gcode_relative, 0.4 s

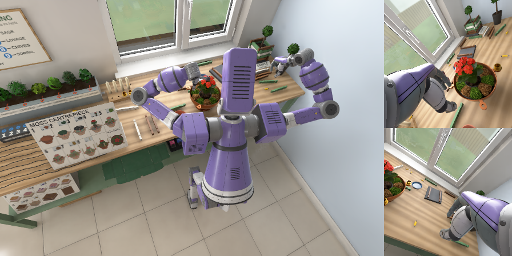R 423 -371 1156, 1 0 -100, 99 14 1, 22, tips 15 21 124, 15 73 125, 6 43 74, -10 40 66. L 417 116 1094, 0 0 -100, -96 28 0, 41, tips 15 -19 125, 24 -74 126, 6 -75 125, -10 -40 66. Base. Camera -399 343 1947, 51 -16 -84, -16 -98 9

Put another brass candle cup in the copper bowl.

T1 G91 G1 X0.0 Y0.0 Z0.0 A0.0 B0.0 C0.0 S21.8
T2 G91 G1 X23.3 Y91.8 Z0.3 A-0.3 B-0.1 C16.4 S41.1
